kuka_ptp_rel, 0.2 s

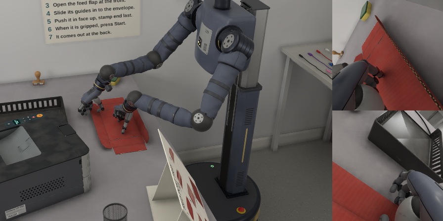R joints 34 12 -35 76 12 -72 32, 616 -120 15, -11 0 -99, 99 0 -11, 29, tips 16 17 107, 16 77 108, 6 44 74, -10 40 66, -22 39 60. L joints 34 22 -54 90 56 -59 -53, 501 10 12, 28 1 -96, 4 100 2, 61, tips 10 3 125, 11 -100 125, 6 -45 63, -10 -43 57, -22 -42 51. Torso joints 710. Base. Camera 894 1785 1176, -28 -81 -51, -95 31 3

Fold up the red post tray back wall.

R: PTP_REL {A1 -0.58, A2 0.37, A3 0.04, A4 0.59, A5 -0.02, A6 0.11, A7 0.07}
R: GRIP(28.6)
L: GRIP(46.0)
